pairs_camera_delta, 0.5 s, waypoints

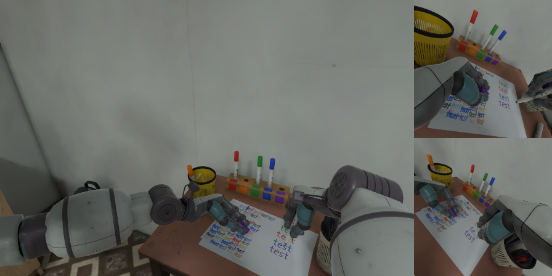R 227 233 606, -16 87 47, 15 -44 88, 4, tips 22 45 152, 34 70 154, 9 70 154. L 101 265 703, 80 60 -7, -26 23 -94, 4, tips 21 -42 154, 35 -67 156, 9 -66 155. Base. Camera 595, -2 -89 -45

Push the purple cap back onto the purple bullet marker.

R: position x=-2 y=-36 z=-13 rotation rx=+0.2 ry=+0.6 rz=+21.4 grip=-4 thumb thumb_x=+3 thumb_y=+13 thumb_z=-4 index index_x=-2 index_y=-8 index_z=-3 middle middle_x=-1 middle_y=-6 middle_z=-2 | L: position x=-5 y=-39 z=-19 rotation rx=-6.1 ry=+2.0 rz=-3.0 grip=-4 thumb thumb_x=+2 thumb_y=-14 thumb_z=-4 index index_x=-3 index_y=+10 index_z=-3 middle middle_x=+0 middle_y=+5 middle_z=-2 | base forward=+0 left=+0 turn_left=+0.0
